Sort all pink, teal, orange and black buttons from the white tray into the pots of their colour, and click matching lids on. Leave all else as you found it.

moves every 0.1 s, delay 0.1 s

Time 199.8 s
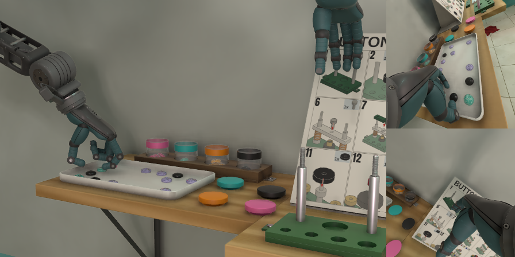C510 R557516490500600500549500587096t515488623i521606624m504606625r487607622e539400409 L448576546487599499401487492020t517478606i517428608m506456574r490460566e355484577

L511500501501499492500
L510499501501499486500
L508499500501500489500
L508500501
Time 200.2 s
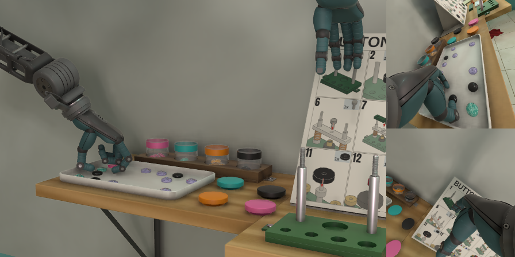C510 R557516490500600500549500587096t515488623i521606624m504606625r487607622e539400409 L453577547497600499400496491020t517478606i517428607m506456574r490460566e354488575

L503500501
L494502499
L491502499
hold
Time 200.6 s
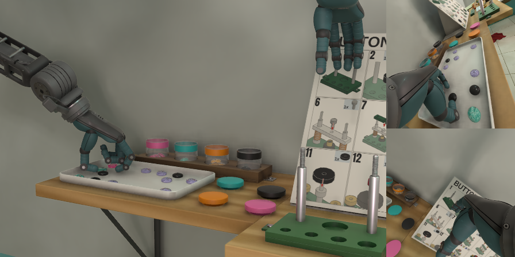C510 R557516490500600500549500587096t515488623i521606624m504606625r487607622e539400409 L455577547501600500400501492020t517478606i517428607m506456574r490460566e353489574

hold
hold
hold
hold
L501500499
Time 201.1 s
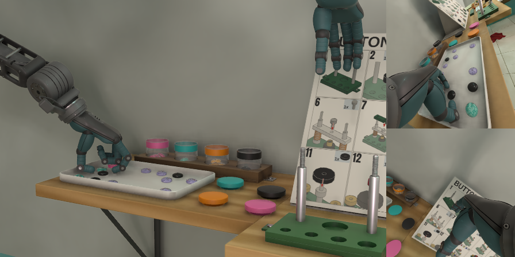C510 R557516490500600500549500587096t515488623i521606624m504606625r487607622e539400409 L453578547501600500400501492020t517478606i517428607m506456574r490460566e352489574

L501501498
L501502498
L500502499t500495500i500505500
L500502500
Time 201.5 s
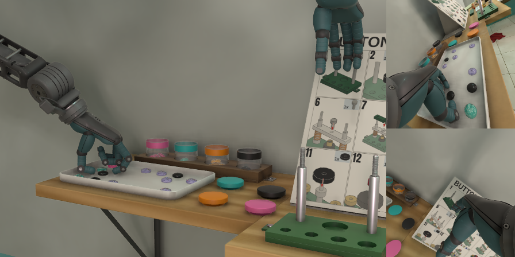C510 R557516490500600500549500587096t515488623i521606624m504606625r487607622e539400409 L453578546500600500400500492020t517478606i517428607m506456574r490460566e353489573

L500502500i500505500
Lt501498500i501505500
hold
Lt501498500i501505500
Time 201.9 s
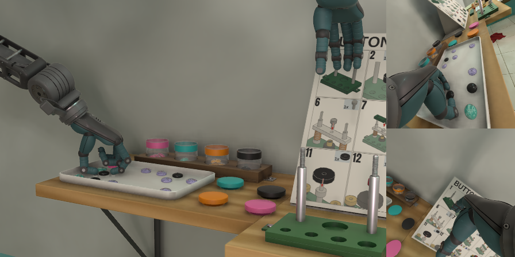C510 R557516490500600500549500587096t515488623i521606624m504606625r487607622e539400409 L454579546501600500400501492012t517473606i518435607m506456574r490460566e353489573

Lt500498500i500504500
Lt500497500i500504500
Lt500500499i500501500
L499498500t500498499i500503499m500500498r500500498
L499493500m500500497r500500497
